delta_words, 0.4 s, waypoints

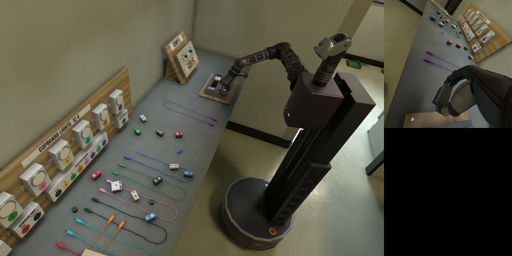R 305 912 1291, 0 100 0, -79 0 -61, 40, tips 12 13 104, 20 65 105, 6 65 105, -8 35 47, -18 35 43. Base. Camera 1026, 7 70 71, 99 -10 0

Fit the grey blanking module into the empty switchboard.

R right 20 up 2 away 90 cw 28 close 15t501512498i499494499m500494499r499501500l500500500 B499500499
